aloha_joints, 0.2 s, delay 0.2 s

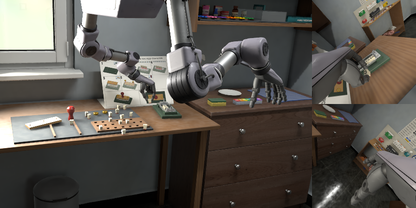R joints -19 28 129 16 -71 18, 384 -348 1072, 0 0 -100, 100 0 0, 96, tips 15 -12 123, 26 105 124, 5 106 125, -16 106 122, -40 102 103. L joints 1 28 75 70 -46 -56, 459 395 883, 12 -14 -98, -86 47 -17, 5, tips 15 -32 124, 22 -59 125, 5 -45 63, -12 -42 56, -28 -40 51. Torso joints 668. Base. Camera -688 -1052 1413, 61 74 -29, 78 -62 6
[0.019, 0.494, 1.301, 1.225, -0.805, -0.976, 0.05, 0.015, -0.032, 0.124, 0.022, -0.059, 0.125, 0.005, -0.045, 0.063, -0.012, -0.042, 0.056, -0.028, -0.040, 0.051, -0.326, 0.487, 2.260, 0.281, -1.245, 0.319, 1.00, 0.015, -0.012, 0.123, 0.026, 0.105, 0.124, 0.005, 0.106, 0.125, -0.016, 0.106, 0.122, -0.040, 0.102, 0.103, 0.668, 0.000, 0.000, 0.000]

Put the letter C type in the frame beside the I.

[0.122, 0.283, 1.215, 0.722, -0.550, -0.493, 0.00, 0.017, -0.041, 0.121, 0.021, -0.050, 0.122, 0.005, -0.045, 0.063, -0.012, -0.042, 0.056, -0.027, -0.040, 0.051, -0.327, 0.489, 2.260, 0.283, -1.244, 0.320, 1.00, 0.015, -0.012, 0.123, 0.026, 0.105, 0.124, 0.005, 0.106, 0.125, -0.016, 0.106, 0.122, -0.040, 0.102, 0.103, 0.668, 0.000, 0.000, 0.000]
